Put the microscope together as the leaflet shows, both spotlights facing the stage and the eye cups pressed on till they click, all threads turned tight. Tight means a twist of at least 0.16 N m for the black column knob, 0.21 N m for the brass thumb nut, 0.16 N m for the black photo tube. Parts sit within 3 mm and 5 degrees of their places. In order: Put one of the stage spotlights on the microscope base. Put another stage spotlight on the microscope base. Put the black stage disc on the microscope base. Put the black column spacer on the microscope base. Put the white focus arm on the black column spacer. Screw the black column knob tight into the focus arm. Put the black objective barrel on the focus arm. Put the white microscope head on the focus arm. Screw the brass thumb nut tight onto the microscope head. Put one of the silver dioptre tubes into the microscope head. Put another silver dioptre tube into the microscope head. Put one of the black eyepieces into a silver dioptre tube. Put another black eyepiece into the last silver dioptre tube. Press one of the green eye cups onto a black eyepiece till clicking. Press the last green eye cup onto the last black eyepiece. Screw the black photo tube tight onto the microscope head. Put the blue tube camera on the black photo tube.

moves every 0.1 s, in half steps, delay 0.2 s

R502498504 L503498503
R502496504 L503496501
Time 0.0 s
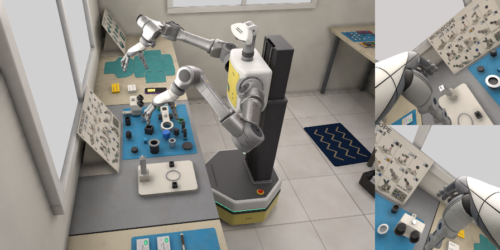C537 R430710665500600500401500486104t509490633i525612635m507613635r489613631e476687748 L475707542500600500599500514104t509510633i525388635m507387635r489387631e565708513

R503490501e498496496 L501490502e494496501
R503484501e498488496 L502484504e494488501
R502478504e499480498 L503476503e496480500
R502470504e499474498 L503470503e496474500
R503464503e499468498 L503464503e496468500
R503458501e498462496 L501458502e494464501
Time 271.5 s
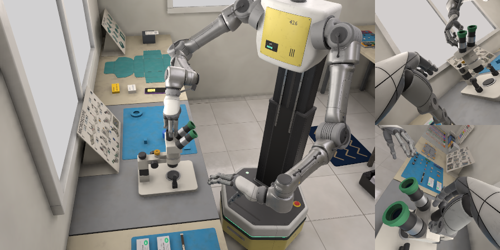C537 R485716532498600499489499401038t515526634i526578635m508583637r489543571e491675646 L537743472430567527562575476104t509510633i525388635m506387635r489387631e645700506

R491498439i499492499m500499500
R526496454
R547498493i500499500
R558498497i500501500
R557498486t501506500
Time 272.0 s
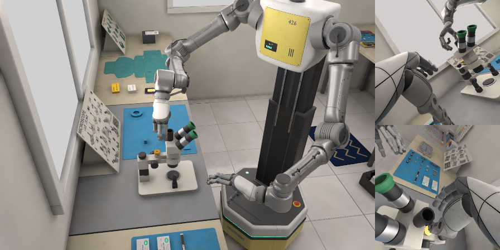C537 R479717526498600500489500401036t514524634i526576635m507576635r489543571e491674638 L536743472431567527562574476104t509510633i525388635m506387635r489387631e645700506

R545498518t502509499
R527498558t502510499
R488500553t500503500
R458498518t500499500
R459498489
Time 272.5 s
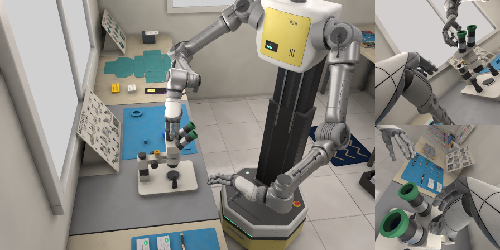C537 R490717532498600499489499401034t515527634i526577635m507577635r489543571e493677646 L536743472430567527562575476104t509510633i525388635m506387635r489387631e645700506

R475500478
R494500485m499494498
R502496495m500498499
Rm500500501
Rm500501500
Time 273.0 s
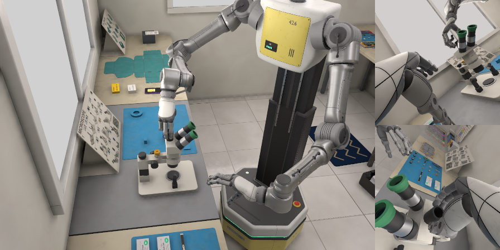C537 R483717529498600500489499401036t514525634i526577635m507576635r489543571e491676643 L536743472431567527562574476104t509510633i525388635m506387635r489387631e645700506

Rm500501500
hold
Rt500502500i500498500m500496500
R501496502t501504500i500496500
hold
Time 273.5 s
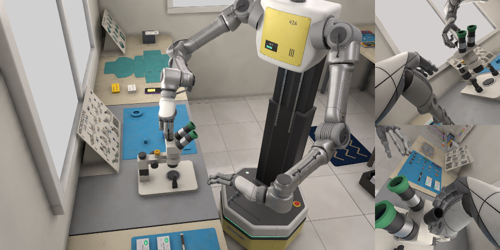C537 R484717529498600500489499401036t514525634i526577635m507576635r489543571e491676642 L536743472431567527562574476104t509510633i525388635m506387635r489387631e645700506

Rt501503500i500496500m500496500
Rt500498500i500496500m500496500
Ri500496500m500499500
Ri500496500m500501500
Rt500501500i499500500m500499500
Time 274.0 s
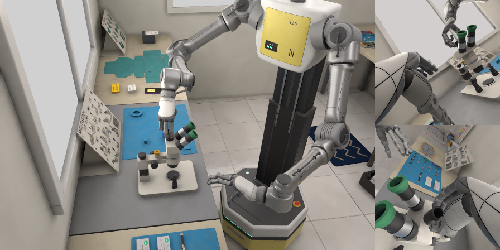C537 R483716529498600499489499401028t515527634i526571635m507571635r489543571e491676642 L536743472431567527562574476104t509510633i525388635m506387635r489387631e645700506

Rt501513497i499495498m500494498r500500498
Rt502522494i499491497m500489496r500500497
Rt501518496i499492498m500491497r500500497
Rt501520494i499490497m499490496r500500497
Rt501520494r500500497
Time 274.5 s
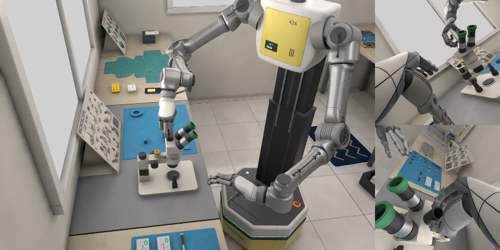C537 R483717529498600499489499401025t515529633i526570635m507570635r489543569e491676642 L536743472431567527562574476104t509510633i525388635m506387635r489387631e645700506

Rt502521494i498488497m499488496r500500497
Rt502522494r500501497
R501498502t502522493r500501497
Rt502525492i498487496m500487495r500501497
Rt502528491i498486495m500486494r500501497
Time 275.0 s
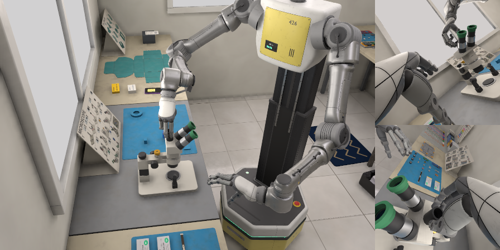C537 R484717529498600499489499401024t515529634i525569635m506569635r489544564e491676642 L536743472431567527562574476104t509510633i525388635m506387635r489387631e645700506

Rt502529490i498485495m500485494
Rt502529490r500501498
Rt502529490r500502499
R502498504t502529490
Rt502529490
Rt502529490
Rt502529490
Rt502529490
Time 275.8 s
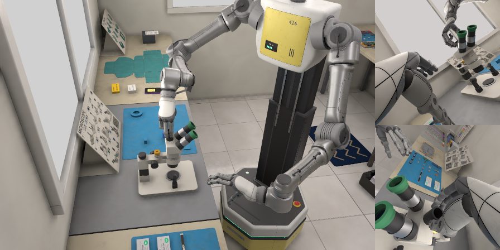C537 R483716529498600499489499401024t515529634i526569635m507569635r489547560e491675642 L536743472431567527562574476104t509510633i525388635m506387635r489387631e645700506

R502498504500502500500t502529490
R502498504500516500500t502529490e502504495
R502498504500528500500t502529490m499485493
R503498503500534500500t502529490
R503498503500536500500t502529490
R503498503498538501500t502529490
R502498504498538501500t502528490
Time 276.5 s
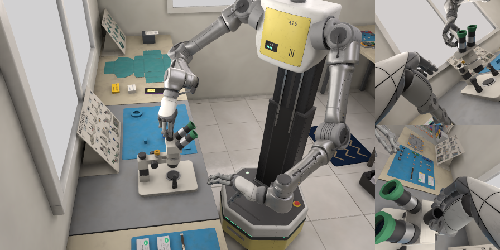C537 R484716529498600500469499405023t515530634i526568635m507570635r489547560e493678642 L536743472431567527562574476104t509510633i525388635m506387635r489387631e646700506

R502498504500536500500t502528490
R503498501500536500500t502528490
R501498502500538500500t502528490
R502498504500538500500t502528490
R502498504500538500500t502528490i497487495m499484493
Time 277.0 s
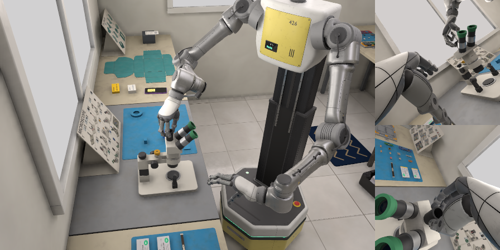C537 R484716529499600499437498422022t515530634i526568635m507570635r489547560e500687637 L536743472431567527562574476104t509510633i525388635m506387635r489387631e646700506

R502498504500534500500t502528490
R502498504501522502500t502528490
R502498504501510502500t502528490
Rt502528490
Rt502528490
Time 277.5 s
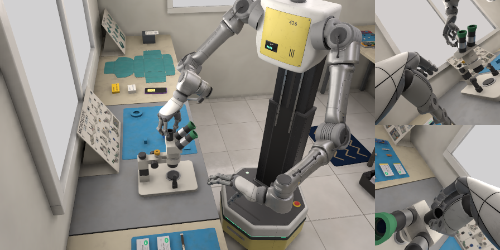C537 R484717529498600499421498438022t515530634i527567635m506570635r489547560e505690632 L536743472431567527562574476104t509510633i525388635m506387635r489387631e646700506

Rt501521493i497490497m500487495
Rt500507498i499497499m500495498
R500496504t500499500i500501500m500501500
hold
Rt500499500
Ri500500499m500501500
Rt500497500i500502500m500503500
Rt499494500i499508500m500507500r500499503
R501494502t499491500i500513500m500509499r500497506
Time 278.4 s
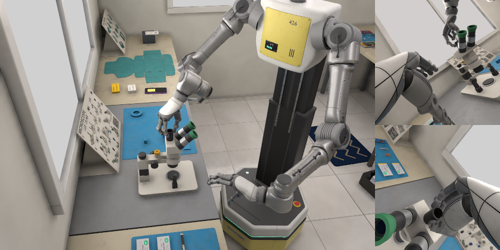C537 R484716529498600500421498439027t515528634i527571635m506573636r489547560e505690631 L536743472431567527562574476104t509510633i525388635m506387635r489387631e645700506

R503478501t498490500i499514500m501510500r500497507
R502462506t498491500i499510500m501509500r500498507
R498454527500498500500
R494460553500494500500r500500503
R490488578500488500500e480490576
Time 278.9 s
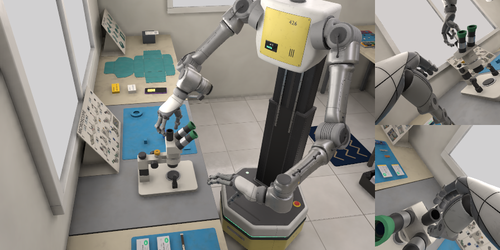C537 R484711530498600499421498439054t513516634i526587635m507586636r489544569e503689632 L536743472431567527562574476104t509510633i525388635m506387635r489387631e645700506

R487518592502482499500
R485536598501478497500
R484546596499476498500
R485552593499476498500
R487554591502474499500
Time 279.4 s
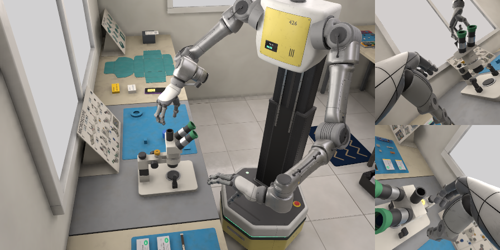C537 R481712549498600500429498430057t513514634i525587635m507587635r489544571e501687653 L536743472431567527562574476104t509510633i525388635m506387635r489387631e645700506

R489556585502474499500
R488560583499476498500
R488562583499476498500
R487564582500476500500
R488568579500476500500
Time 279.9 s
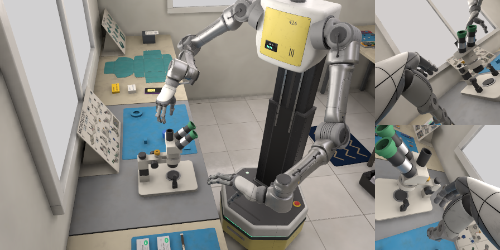C537 R477729575499600499449499414057t513514634i525587635m507587635r489544571e506680687 L536743472431567527562574476104t509510633i525388635m506387635r489387631e645700505

R491570576500476500500
R490572569500478500500
R491574565499478498500
R493574555501480497500
R495568544502484499500
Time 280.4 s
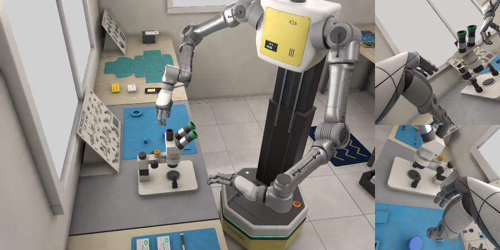C537 R474748595499600500470499405057t513514634i525587635m507588635r489544571e508671700 L536743472431567527562574476104t509510633i525388635m506387635r489387631e645700505

R497560529500490500500
R499550518
R501538508
R503526503
R503514501
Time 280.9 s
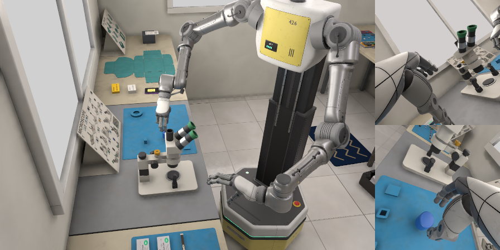C537 R473764604500600499480500402057t513514634i525587635m507588635r489544571e507671699 L536743472431567527562574476104t509510633i525388635m506387635r489387631e645700505

R503502501501500502500
hold
hold
hold
hold
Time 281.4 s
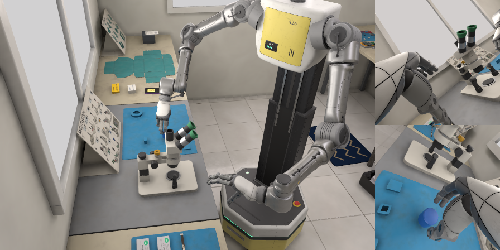C537 R473768604500600500480500402057t513514634i525587635m507588635r489544571e508673698 L536743472431567527562574476104t509510633i525388635m506387635r489387631e645700505

R502498499
hold
R504498498
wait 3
Re501506497
R502498499e522526499
Re541548500
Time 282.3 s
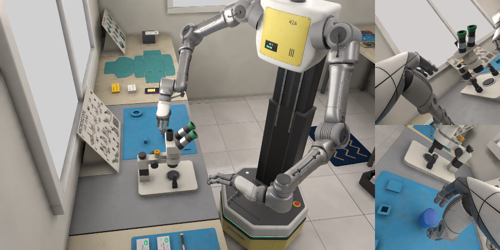C537 R473768604500600500480500402057t513514634i525587635m507588635r489544571e508674698 L536743472431567527562574476104t509510633i525388635m506387635r489387631e645700505

Re553560497
Re561566491
Re565570483
Re567570474
Re569572464
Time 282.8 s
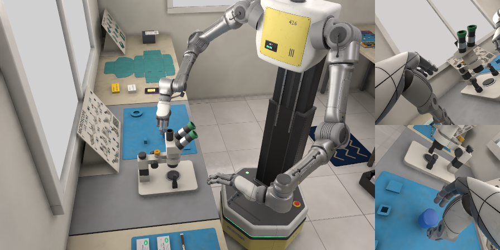C537 R473767604500600499480499402057t513514634i525587635m507588635r489544571e523689697 L536743472431567527562574476104t509510633i525388635m506387635r489387631e645700505

Re571570452
Re564562446
Re536536463
hold
hold
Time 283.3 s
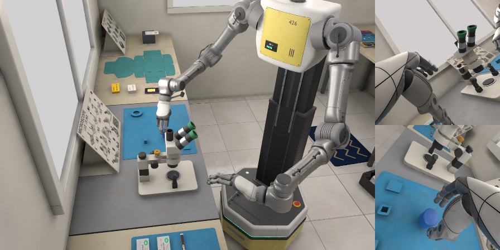C537 R473767604500600499480499402057t513514634i525587635m507588635r489544571e538703689 L536743472431567527562574476104t509510633i525388635m506387635r489387631e645700505

hold
hold
R503516503t501504500i500497500m500497500
R506532504500498500500t501506500i500495500m500495500
R505534502m500495500
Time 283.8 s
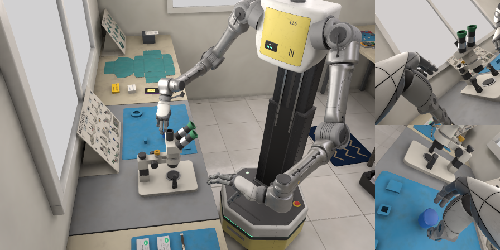C537 R473768604500600500480500402057t513514634i525587635m507587635r489544571e539704687 L536743472431567527562574476104t509510633i525388635m506387635r489387631e645700505

R503526501500500500500t501504500i500495500m500495500
R503514501t501503500i500496500m500495500
Rt501503500i500496500m500495500
Rt500503500i500496500m500495500
Rt501503500i500496500m500495499
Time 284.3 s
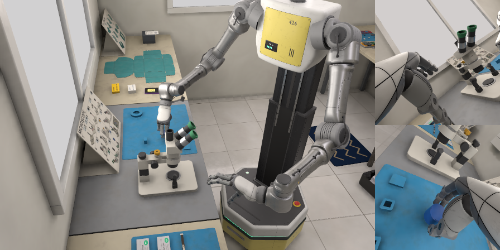C537 R474775604500600500481500402044t514521634i525581635m507580635r489544571e540705686 L536743472431567527562574476104t509510633i525388635m506387635r489387631e645700505

Rt501503500i500496500m500498499
Rt500499500i500496500m500500499
Rt500501500i500501500
Rt501509498i500498499m500495499r500500499
Rt501517497i499494499m500492499r500500497
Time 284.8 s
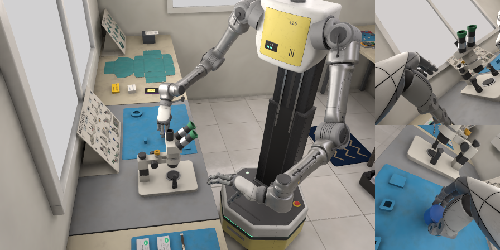C537 R474775604500600500480500402038t514522634i526576635m507577635r489544571e540705686 L536743472431567527562574476104t509510633i525388635m506387635r489387631e645700505

Rt501515497i499493499m500492498
Rt501514498i499493499r500500497
Rt501514497i499492498m499491497r500500497
R502496499t501515497r500500497
R502482499t501515496r500501497
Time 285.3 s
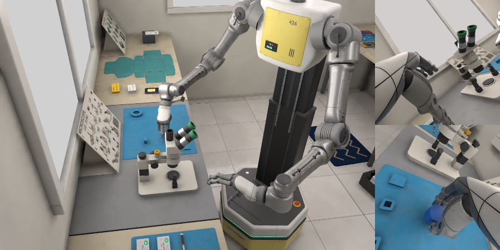C537 R474775604500600500480500402035t514525634i526576635m507576635r489544568e540705686 L536743472431567527562574476104t509510633i525388635m506387635r489387631e645700505

R501462497t501516496r500501497
R502440490t501516496m500491497r500501497e494496502
R505424481500498500500t501517496i499492498r500501497e488494498
R507412466500496500500t501519496i499491498m500490497e478492494
R508406453500494500500t501520495i499490498m500489496r500501498e468492486
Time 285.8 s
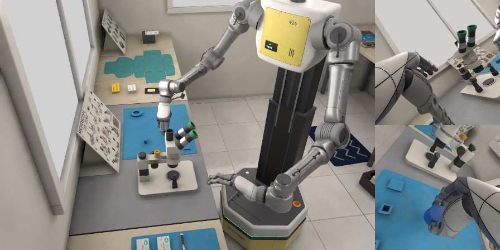C537 R474768603500600500480500402035t514525634i526575635m506576635r489545563e539704687 L536743472431567527562574476104t509510633i525388635m506387635r489387631e645700505

R511406443500494500500t501520495r500501499e462494473
R513410438500494500500t501520495e458496463
R512414432500494500500t501520495e454496454
R513416429500494500500t501520495e453494446
R513418425500494500500t501520495e452492438
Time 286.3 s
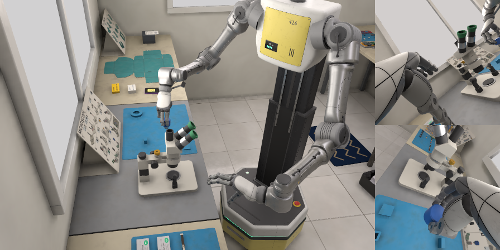C537 R476744590499600500485500401034t514525634i526575635m507575635r489546560e532703683 L536743472431567527562574476104t509510633i525388635m506387635r489387631e645700505

R513422423498494501500t501520495e453492431
R514424420498494501500t501520495
R516426419500494500500t501520495
R517430417500494500500t501520495
R516432415498494501500t501520495
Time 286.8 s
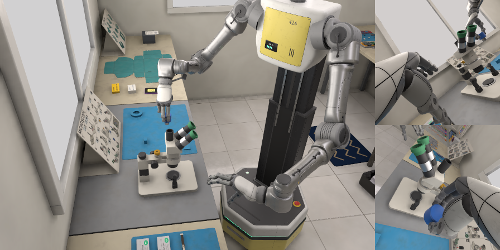C537 R478723570498600500490499400034t514525634i526575635m507575635r489546560e520701667 L536743472431567527562574476104t509510633i525388635m506387635r489387631e645700505

R516434415498494501500t501520495
R516436415498494501500t500520495
R515444418t500520495
R515454422500496500500t500520495
R513468434t500520495
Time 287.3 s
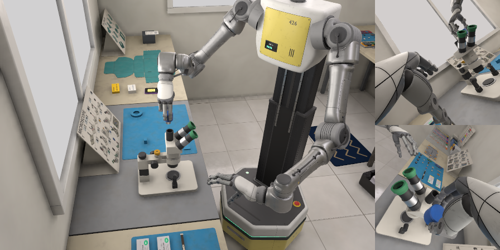C537 R481706546498600500496499400034t514525634i526575635m507575635r489546560e508695645 L536743472431567527562574476104t509510633i525388635m506387635r489387631e645700506

R510484448498498501500t500520495
R506502469t500520495
R504514490t500520495e512508486
R500512500t500520495
Rt500520495
